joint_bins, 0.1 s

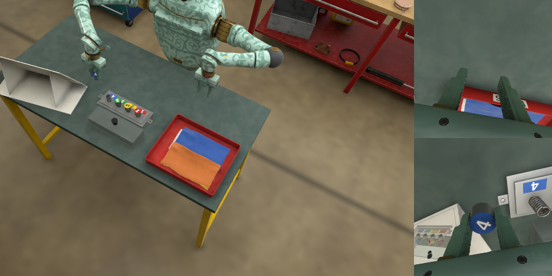R joints 117 46 -105 97 121 -95 80, 567 -247 952, 16 -1 -99, 2 100 0, 31. L joints 137 70 -115 136 127 -100 94, 397 281 978, 15 -1 -99, 0 100 -1, 44. Torso joints 246. Base. Camera 1376 665 2271, -49 -16 -85, -45 89 9

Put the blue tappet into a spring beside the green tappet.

127 118 129 122 128 129 131 58 128 128 128 128 128 128 128 102 128 128 128 128
